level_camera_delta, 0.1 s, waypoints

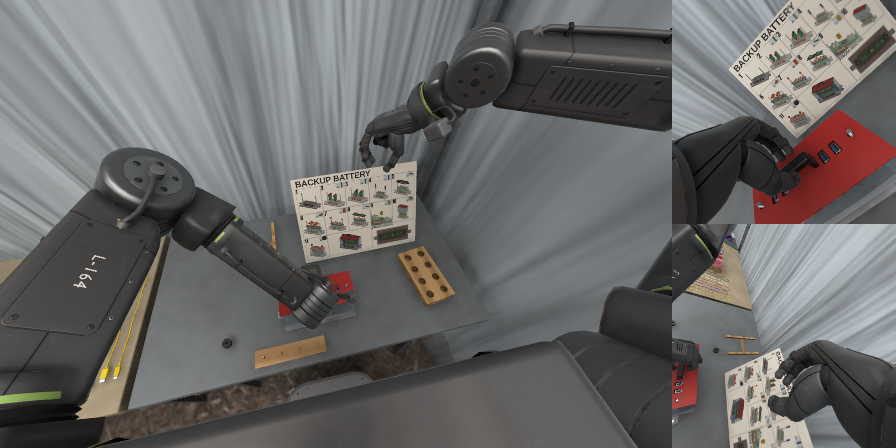R 81 282 359, -1 100 0, -83 -1 56, 21, tips 13 23 104, 20 56 105, 5 57 105, -8 34 55, -18 33 50. L -53 586 240, -2 100 1, 23 2 -97, 21, tips 13 -22 104, 20 -56 106, 5 -56 105, -8 -34 55, -18 -33 50. Base. Camera 752, 0 80 61, 100 0 0

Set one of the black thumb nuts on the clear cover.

R500500500500500500499t500500500i500498500m500499500r500500499l499501500 L500484500500500500499t500500500i500500500m500500500r500500500l501500500 B500500501
